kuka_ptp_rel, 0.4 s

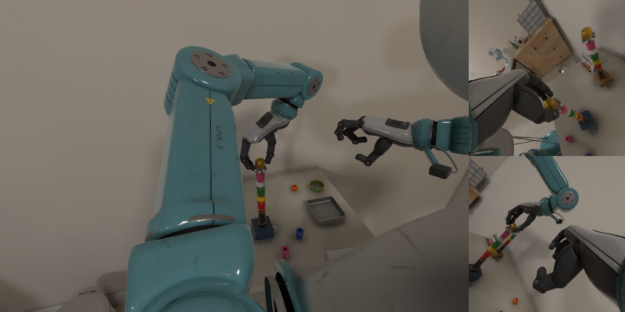R joints 91 60 -91 133 19 -30 68, 486 -77 312, 44 43 -79, 55 56 62, 30, tips 16 16 107, 16 78 107, 6 44 74. L joints 120 5 -118 69 108 -110 160, 523 132 282, 0 -1 -100, 26 -97 1, 30, tips 15 -24 125, 24 -69 126, 7 -70 126. Torso joints 280. Base. Camera 23 213 635, 84 -3 -55, -9 -99 -9

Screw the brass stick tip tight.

R: PTP_REL {A1 -0.04, A2 0.04, A3 0.09, A4 -0.01, A5 0.12, A6 0.03, A7 -0.11}
R: GRIP(30.3)
L: PTP_REL {A1 -0.67, A2 -5.10, A3 -7.80, A4 -14.32, A5 15.06, A6 -2.47, A7 10.92}
L: GRIP(30.7)
